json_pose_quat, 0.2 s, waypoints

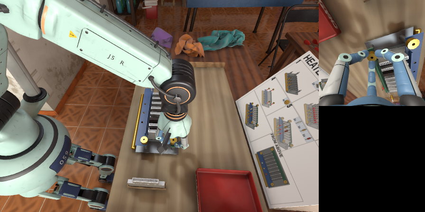R 505 -5 93, 0 0 -100, -65 76 0, 18, tips 0 -17 146, 15 8 146, -15 9 146. Base. Camera 488 -250 566, -6 63 -77, 100 5 -3
{"arm": {"position": [0.505, -0.005, 0.093], "rotation": [0.002, -0.345, 0.939, 0.000], "gripper": 0.018, "thumb": [0.000, -0.017, 0.146], "index": [0.015, 0.008, 0.146], "middle": [-0.015, 0.009, 0.146]}, "base": [0.000, 0.000, 0.000]}

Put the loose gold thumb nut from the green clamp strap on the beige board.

{"arm": {"position": [0.504, -0.005, 0.097], "rotation": [0.002, -0.344, 0.939, 0.000], "gripper": 0.004, "thumb": [0.000, -0.006, 0.142], "index": [0.002, 0.002, 0.139], "middle": [-0.001, 0.000, 0.139]}}
